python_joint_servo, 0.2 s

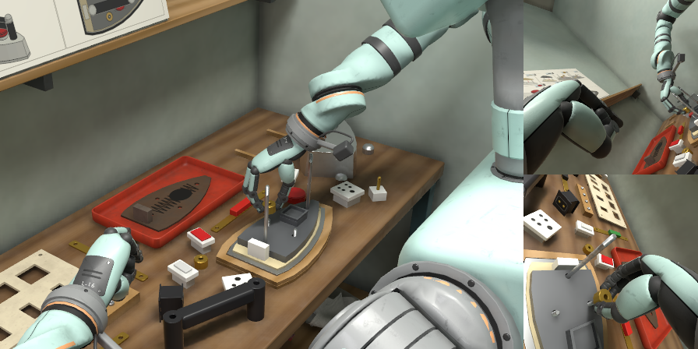R joints 121 79 -126 125 -123 26 -140, 483 -191 70, 0 0 -100, 76 65 0, 14, tips 13 25 105, 20 53 105, 6 51 105. L joints 33 79 -35 125 14 24 47, 451 131 166, 33 -78 -53, -20 49 -85, 0, tips 18 -37 67, 15 -39 104, 5 -37 62. Torso joints 173. Base. Camera -43 596 650, 50 -72 -49, -82 -58 3
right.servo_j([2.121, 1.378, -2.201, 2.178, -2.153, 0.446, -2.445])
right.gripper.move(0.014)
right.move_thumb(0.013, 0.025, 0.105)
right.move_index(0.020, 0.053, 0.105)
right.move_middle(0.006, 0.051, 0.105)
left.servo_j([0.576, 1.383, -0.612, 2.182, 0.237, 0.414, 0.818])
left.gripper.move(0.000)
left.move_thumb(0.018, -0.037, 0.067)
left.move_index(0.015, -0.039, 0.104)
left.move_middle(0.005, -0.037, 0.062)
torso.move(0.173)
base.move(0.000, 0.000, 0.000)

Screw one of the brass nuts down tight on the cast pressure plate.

right.servo_j([2.116, 1.379, -2.201, 2.177, -2.156, 0.444, -2.445])
right.gripper.move(0.001)
right.move_thumb(0.014, 0.041, 0.099)
right.move_index(0.019, 0.046, 0.103)
right.move_middle(0.005, 0.043, 0.102)
left.move_index(0.015, -0.039, 0.105)
left.move_middle(0.005, -0.036, 0.062)
